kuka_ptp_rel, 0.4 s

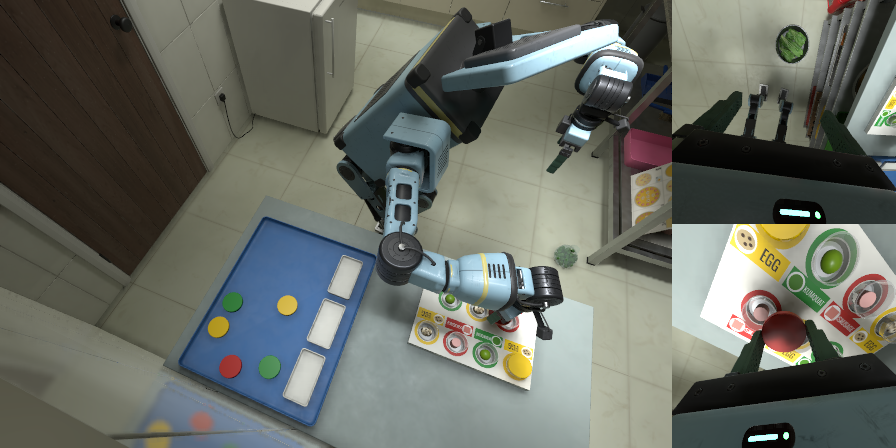R joints -45 106 78 99 94 -91 55, 483 -464 85, -1 0 -100, -51 -86 1, 57. L joints 146 9 -84 92 114 -98 85, 431 -23 254, 0 0 -100, 0 -100 0, 110. Torso joints 338. Base. Camera 248 -914 1009, -27 43 -86, 85 52 0

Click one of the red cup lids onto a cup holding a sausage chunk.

R: PTP_REL {A1 -3.88, A2 5.56, A3 2.10, A4 -5.05, A5 -0.35, A6 1.58, A7 0.55}
R: GRIP(48.1)
